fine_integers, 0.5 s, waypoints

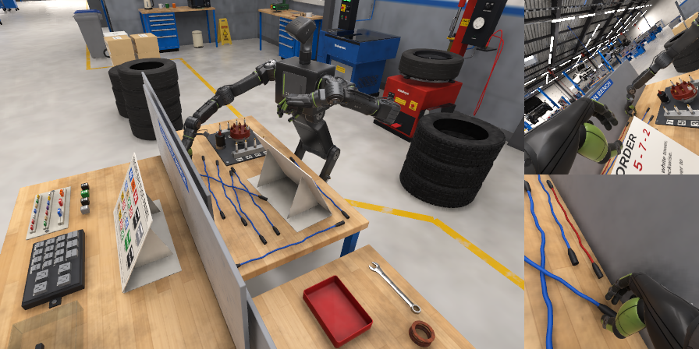R 700 -200 861, 2 1 -100, 97 25 2, 25, tips 15 27 124, 24 67 125, 6 67 126, -10 40 66, -22 39 60. L 440 248 1203, 20 -41 -89, -40 79 -45, 26, tips 15 -26 124, 24 -67 125, 6 -67 125, -10 -40 66, -21 -39 60. Base. Camera 1277 968 1708, -56 -58 -59, -72 70 0
69953,-19976,86054,19167,24757,328,2549,1478,2680,12423,2411,6734,12503,622,6724,12554,-982,4031,6586,-2150,3902,5965,43965,24846,120308,-6853,28821,-6953,2609,1506,-2602,12438,2369,-6733,12537,581,-6688,12541,-962,-4041,6633,-2091,-3912,5998,0,0,0

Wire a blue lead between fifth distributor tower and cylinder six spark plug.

69928,-19969,84023,19163,24752,337,2571,1488,2657,12427,2416,6752,12507,624,6718,12557,-984,4031,6591,-2128,3904,5975,43930,24852,120319,-6854,28819,-6963,2647,1515,-2591,12439,2389,-6723,12461,580,-6706,12548,-968,-4060,6628,-2068,-3910,6003,-3,14,0
